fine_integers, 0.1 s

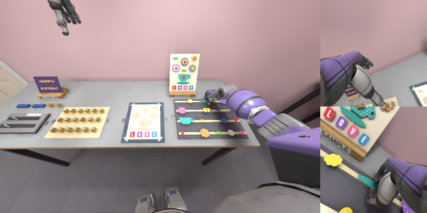R 523 -448 8, 0 0 -100, 98 -19 0, 7, tips 18 31 106, 18 62 108, 6 43 73, -10 40 65. L 553 182 491, 0 0 -100, -100 0 0, 96, tips 15 12 123, 21 -106 124, 4 -106 125, -13 -107 122. Base. Head -11 52. Camera 87 -15 595, 61 -12 -78, -20 -98 0
52295,-44761,841,-24213,-20010,75,654,1786,3101,10605,1817,6173,10785,630,4337,7277,-1004,4031,6461,55277,18201,49146,22197,-22214,46,9600,1508,1202,12308,2107,-10567,12423,400,-10620,12530,-1252,-10690,12154,0,0,0,-1983,8994

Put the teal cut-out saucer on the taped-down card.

52259,-44446,1940,-24219,-20016,50,270,1832,3297,10462,1884,5789,10613,630,4337,6977,-1004,4031,6161,55247,18212,49174,22198,-22217,52,9600,1508,1202,12308,2107,-10567,12423,400,-10620,12530,-1252,-10690,12154,0,-4,0,-1975,8993
